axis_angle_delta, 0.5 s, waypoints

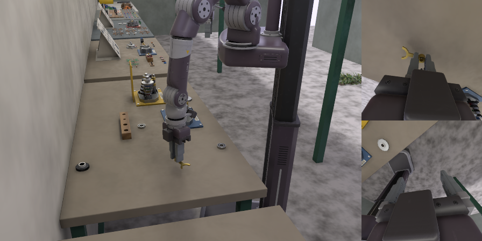R 239 -431 312, 0 0 -100, 0 -100 0, 94. L 254 443 51, 0 0 -100, 75 -66 0, 19. Base. Camera 61 1400 648, 17 -89 -43, -98 -18 -1

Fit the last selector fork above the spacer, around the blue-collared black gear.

right position: 0.0 -0.2 -0.1; rotation: 0.97 0.24 -0.01 0.1
left position: 3.0 -16.6 7.4; rotation: -0.01 0.00 -1.00 28.0; gripper: 0.0
